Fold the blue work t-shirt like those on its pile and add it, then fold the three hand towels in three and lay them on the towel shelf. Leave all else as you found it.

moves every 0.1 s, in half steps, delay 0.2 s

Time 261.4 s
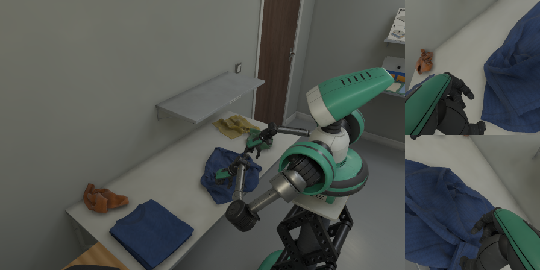C533 R569762600500600501401500517028t515517624i515577625m506543574r490540566l478539560e677719588 L522764541500600500587500450028t515483624i515424625m506457574r490460566l479461560e533717442

hold
hold
R502504498501500506500t500504500i500496500 L506506501502500504500t500496500i500504500
R504510496501500514500t501506500i501495500l501500499 L512512505507504509500t500495500
R506514495504500520500t500502500i500499500l501500500 L521520506512506517500t500498500i500501500
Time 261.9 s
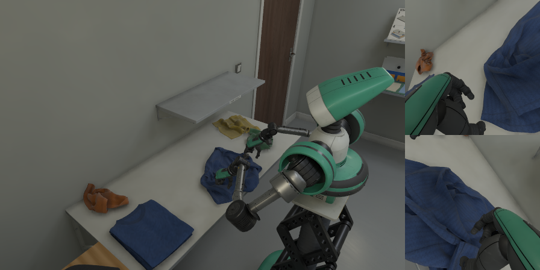C533 R568762600499600501401499517028t515517624i515577625m506543574r490540566l478539560e677719588 L522764541499600501587501450028t515483624i515424625m506457574r490460566l479461560e533717442

R505516493504502524500t500502500i500498500 L523524506514508521500t500497500i500502500
R505520492504502526500t501510498i501490498m500500498r500500498l500500499 L527526508516508523500t500491499i501509499m500500498r500499498l500500498e513512489
R505522492507500530500t500502500i500498500m500501500r500500501l500499500 L527528510518510524500t500498500i500502500m499500500r500499500l501500500
R505522493507500530500t501509499i501492499m500500499r500500499l500500499 L527530510518510524500t501492499i501508499m500500498r500500499l500500499
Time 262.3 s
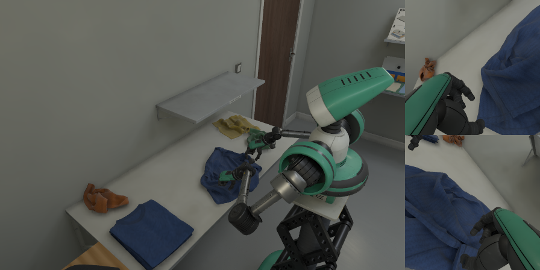C533 R569765599483598503403482518019t515523624i515571625m506543573r490540565l479539559e685719583 L526769543485598510583518446019t515477624i515429625m506457574r490460565l478461559e536719440

R507522493507500530500t499495501i499505501m500500502r500500501l500500501 L527532510516510525500t500505501i500496501m500500501r500500501l500500501
R507522493504500528500 L527528508516510523500
R505522493504500526500i499505501 L525526508516508521500i499495501r500500501
R503518494504502522500 L521522506514506519500
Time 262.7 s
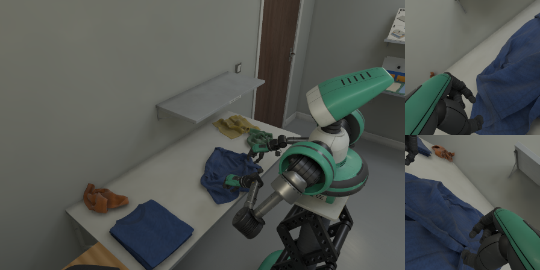C533 R569769598465593507408464517015t516526624i516569625m506543574r490540565l479539559e690720578 L531775545471593522575536444016t515475624i516431625m506457573r490460565l478461559e539722439

R504514496504502518500 L514518505511506515500
R502506498t500499500 L506510501
L502504502
L500500500500500500500
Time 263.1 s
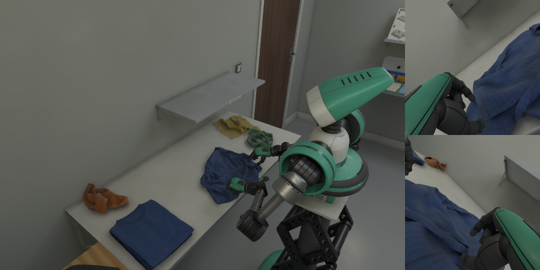C533 R570772597451587510415450517021t515522624i515572625m506543575r490540566l479539560e694722573 L534779547462587532567550445022t515479625i515428626m506457574r490460566l478461560e543726438

L500500500
R500500500500500502500
L500502500502500502500
R500502498500500504500 L502504500502500504500
R498504498501500506500 L502508502505500506500
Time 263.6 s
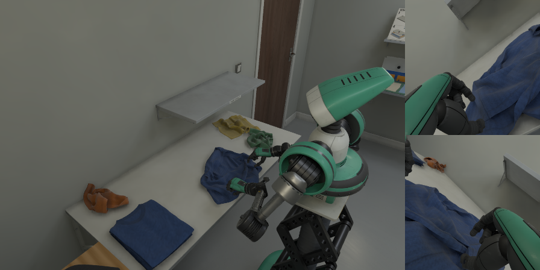C533 R570772597451587510415450516022t515521624i515572625m506543575r490540566l479539560e694722573 L534779547462587532567550445022t515479625i515428626m506457574r490460566l478461560e544726438

R498506500503498508500 L502510502505500506500
R496508500503498510500 L500512502507500507500
R494510503503500512500 L500510502507500509500
R492514501501500512500 L498512502507500509500
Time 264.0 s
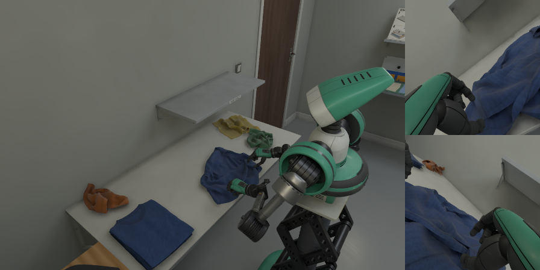C533 R569773597447584510417446516022t515521624i515572625m506543575r490540566l479539560e694722573 L535780547459584535565554446022t515479625i515428626m506457574r490460566l478461560e545727439

R490516501501500512500 L500514502507500509500
R488518501501500510500 L498514502507500507500
R488520501503500510500 L498514502507500507500
R486524501 L494514505
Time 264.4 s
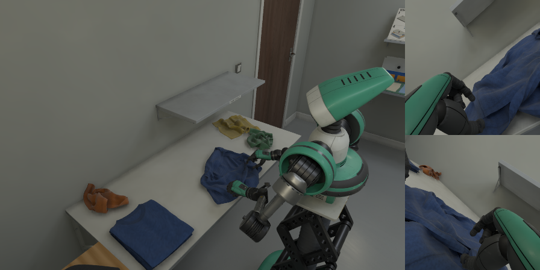C533 R568776597441580511422439515022t515521624i515572625m506543575r490540566l479539560e692723573 L534783548453580539561561449022t515479625i515428626m506457574r490460566l478461560e547729440

R484524501 L492512505502500502500
R484520501 L489508509
R486514501 L487504511
R488508501 L485502513e491496513
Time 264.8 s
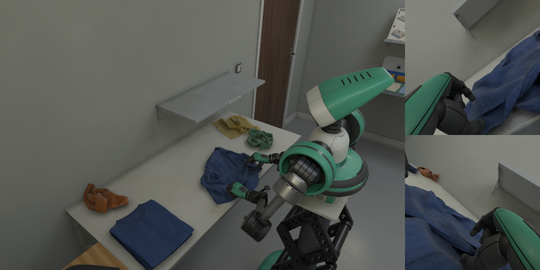C533 R564780598437577512425436514022t515521624i515572625m506543575r490540566l479539560e688725573 L533785549451577541559564451022t515479625i515428626m506457574r490460566l478461560e548730441

R492504503 L487500511
R496502502 L491500507
R498500500
hold
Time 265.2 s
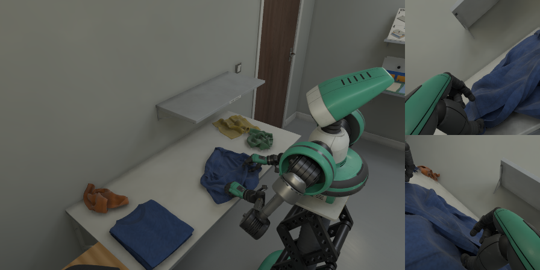C533 R562782598437577512424436514022t515521624i515572625m506543575r490540566l479539560e685726574 L530786551451577541559564451022t515479625i515428626m506457574r490460566l478461560e547730444

hold
Rt500503500i500497500 Lt500495500i500504500
Rt500508500i500495500 L500498500t500493500i500506500
Rt500505500i500495500 Li500506500
Rt500504500i500495500 Lt500494500i500506500
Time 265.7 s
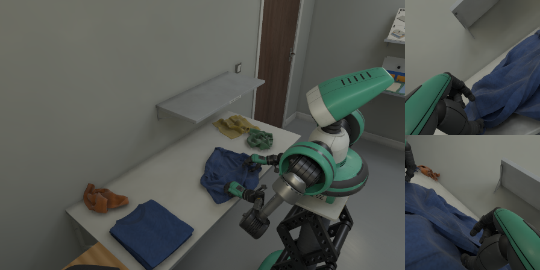C533 R562782598437577512424436514021t515522624i515572625m506543575r490540566l479539560e685727574 L530786551451577541559564451021t515478625i515429626m506457574r490460566l478461560e547730444

Rt500504500i500495500 Lt500497499i500504499
Ri500495500 Lt500490497i501510497m500500499r500500499l501500499
Rt500501499i500497499 Lt500498499i500503499m500500501r500500501l501500500
Rt501509498i501490497m500500498r500500499l500500498 Lt500493498i501508498m500500499r500500499l500500499
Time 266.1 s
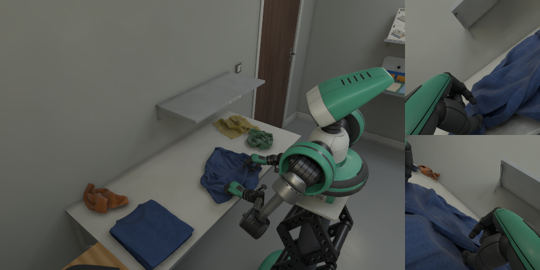C533 R562782598437577512424436514012t515528624i515566626m506543575r490540566l479539560e685727574 L530786551451577541559564451009t515470625i515436626m506457574r490460566l478461560e547730444

Rt502516495i503484494m500500497r500500497 Lt501489496i502512496m500500497r500500497l500500497
Rt502518494i503483494m500500497l501500497 Lt502485495i503515494
Rt501512496m500500497r500500497 Li502510496m500500497r500500497
R502498500t500509497i501492497m500500497r500500497l501501497 Lt501493498i501506498m500500497r500500497l501499498
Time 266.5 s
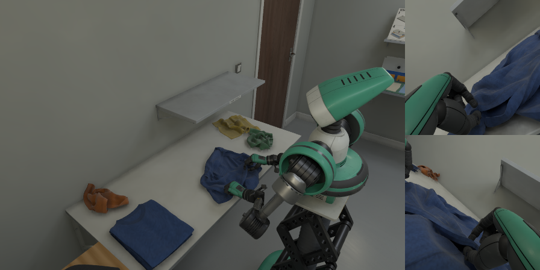C533 R562782598437577512424436514000t516537622i517555623m506543573r490540565l479539558e685727574 L530786551451577541559564451000t516462622i517446623m506457573r490460565l479461558e547730444

Rt500507498i501494498m500500497r500500497 L500498500t500496499i500504499m500500497l501499498
Rt500504499i500497500m500500497r500500497l500500498 Lt500499500i500501500m500500497r500500497l501499498
Rt500502500i500499501m500500497r500500497l500500498 L498498500t500500501i500500501m500500497r500500497l500500498
Rt500500501i500500501m500500497l500500498 Lt500501501i500498501m500500497r500499498l500500498
